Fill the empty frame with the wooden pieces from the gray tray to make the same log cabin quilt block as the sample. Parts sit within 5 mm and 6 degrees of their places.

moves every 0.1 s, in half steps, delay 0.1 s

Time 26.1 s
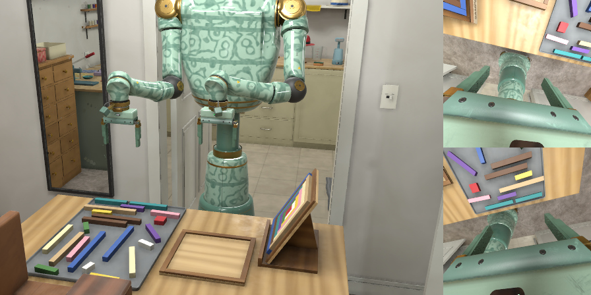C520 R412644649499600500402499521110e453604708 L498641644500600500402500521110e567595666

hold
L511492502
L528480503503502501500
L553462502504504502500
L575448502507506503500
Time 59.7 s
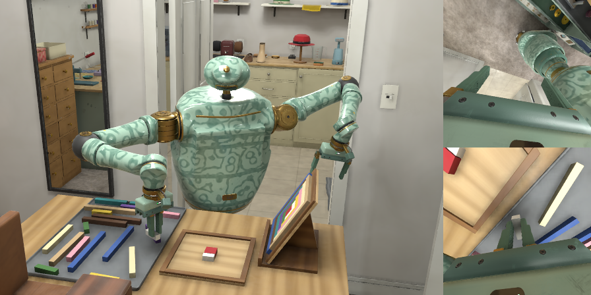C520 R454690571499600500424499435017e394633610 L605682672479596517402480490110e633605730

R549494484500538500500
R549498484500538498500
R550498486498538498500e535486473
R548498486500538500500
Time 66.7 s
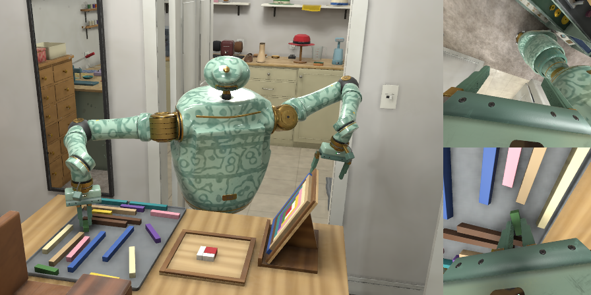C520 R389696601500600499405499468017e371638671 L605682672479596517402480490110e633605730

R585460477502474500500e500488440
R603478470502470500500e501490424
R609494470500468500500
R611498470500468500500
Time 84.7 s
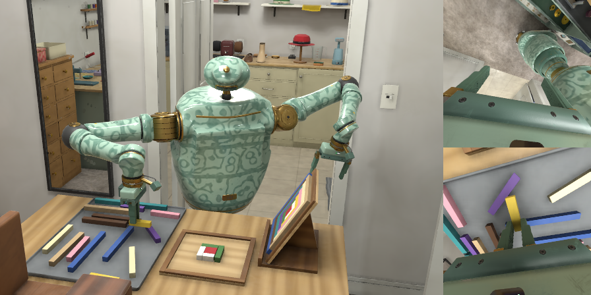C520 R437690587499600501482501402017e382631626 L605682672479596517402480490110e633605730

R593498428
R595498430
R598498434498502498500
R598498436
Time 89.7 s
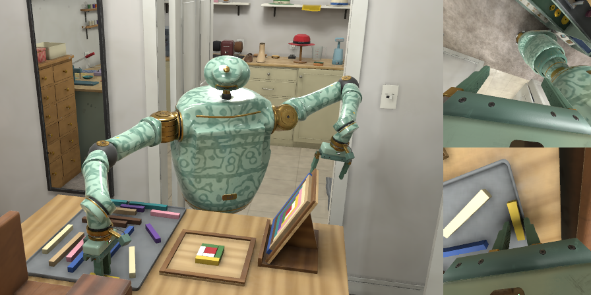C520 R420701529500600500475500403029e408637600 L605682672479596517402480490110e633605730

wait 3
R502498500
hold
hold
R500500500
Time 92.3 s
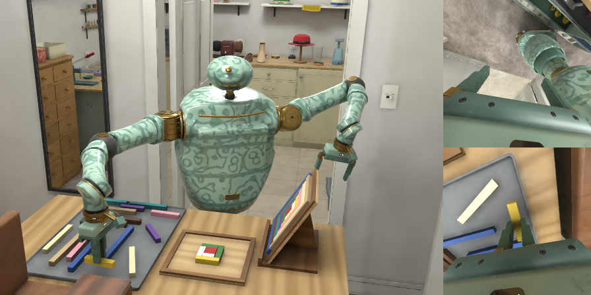C520 R416690538500600500467500406017e409631610 L611681665480596519402480498110e643605721

B508553431
B508554429
B507552434
B507547440
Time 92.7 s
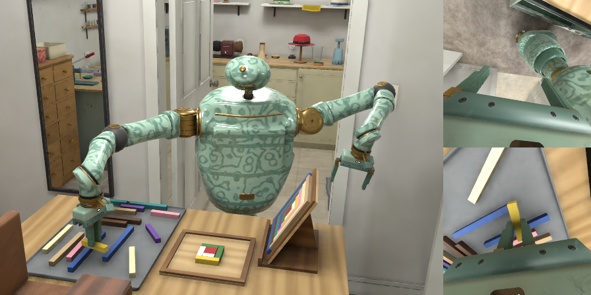C520 R407690561500600500449500414017e413631633 L623682647484596522404480518110e666605695

B505536454
B503524470
B501510487
hold
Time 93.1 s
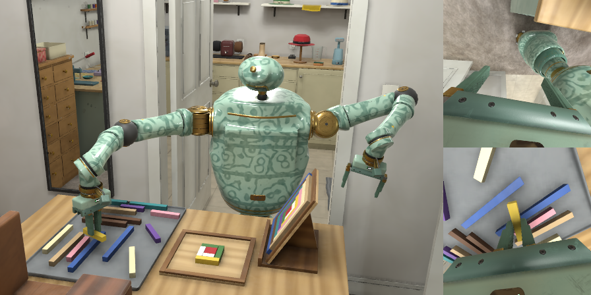C520 R404690572500600500441500419017e418631643 L628682638486596524406480527110e674605681

hold
hold
hold
hold
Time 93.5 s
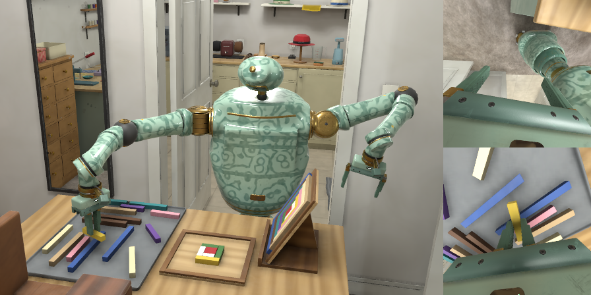C520 R404690572500600501441500419017e418631643 L627682638486596524406480527110e674605681

hold
R522500499500508500500
R547498497500518500500
R571498493500528500500
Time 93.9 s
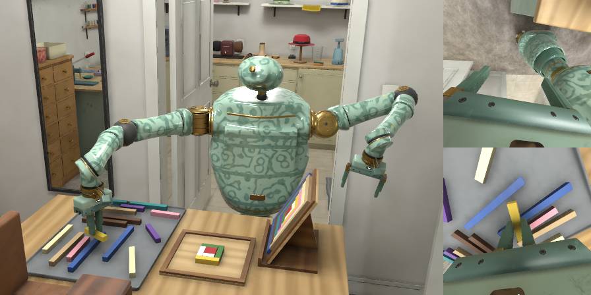C520 R408690572499600500436500423017e417631643 L627682638486596524406480527110e674605681

R586498493500536500500
R593498492500538500500
R594498491501540497500
R596498491501540497500
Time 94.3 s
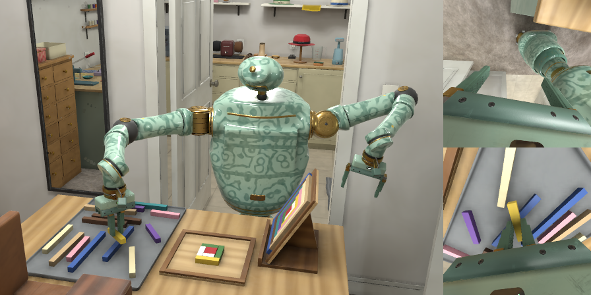C520 R427690570499600500418500443017e419629641 L627682638486596524406480527110e674605681

R596498491499540498500e523480473
R596498491500538500500e527478473
R595498493500538500500
R597500492501540497500
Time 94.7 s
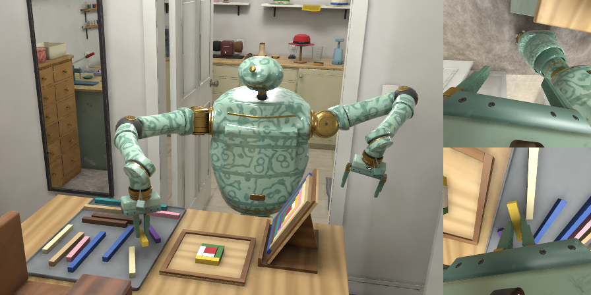C520 R444689568499600500407499464017e423626637 L627682638486596524406480527110e674605681

R594500491499540498500
R594498490500538500500
R596498491500540500500
R594504491500540500500
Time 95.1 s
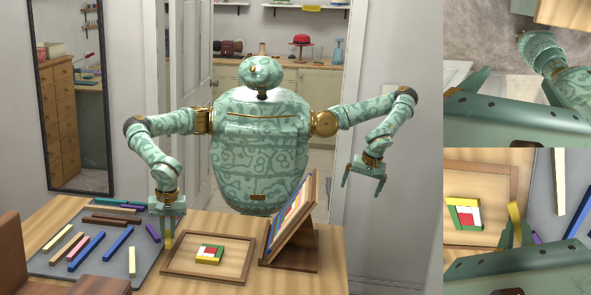C520 R467690565499600501400499496017e433623628 L627682638486596524406480527110e674605681

R590510491499538498500
R569518494499530498500
R547524497499520498500
R522518499500510500500
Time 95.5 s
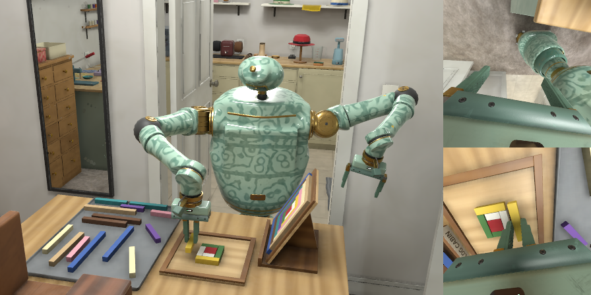C520 R481692564500600501401500517017e441622623 L627682638486596524406480527110e674605681

hold
hold
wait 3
R499498503
hold
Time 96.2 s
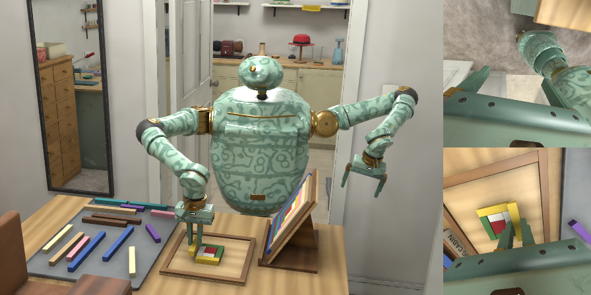C520 R483694564500600501402500520017e443623622 L627682638486596524406480527110e674605681

hold
hold
R501506502499500498500
R502516504
R502522504
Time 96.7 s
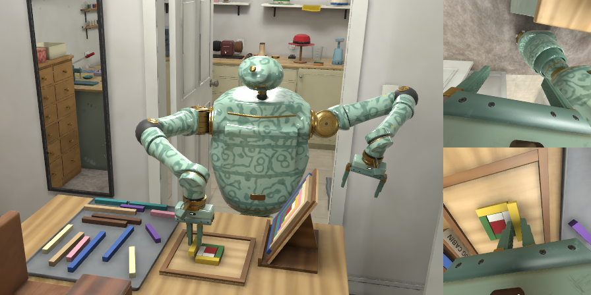C520 R483696564501600500402501520017e442624622 L627682638486596524406480527110e674605681

R501522502
R503514501
R504506500
hold
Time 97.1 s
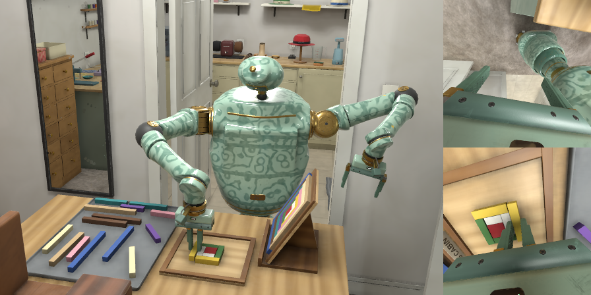C520 R483699564501600500402501520017e442626621 L627682638486596524406480527110e674605681

hold
R500500500
hold
R501500502500500500510
R501498502500500500507
hold
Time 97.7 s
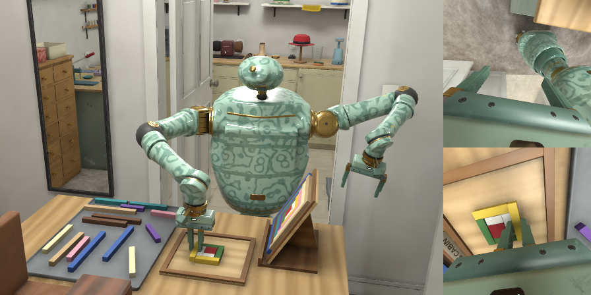C520 R483699564501600500402501520026e443626621 L627682638486596524406480527110e674605681

hold
R498496501500498500500
R494480507500494500500
R487464515500488500500
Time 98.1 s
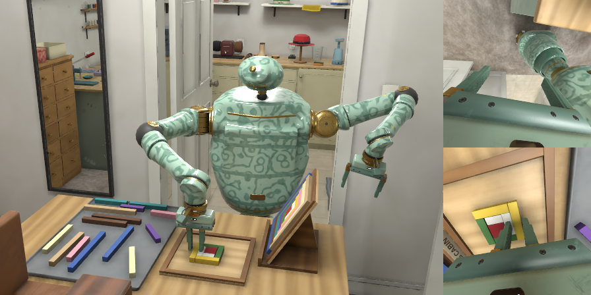C520 R483699564501600500402501519024e442626622 L627682638486596524406480527110e674605681

R471462534500476500500e458474529
R455476557500466500500e441480541
R446488567500460500500
R443494569500458500500
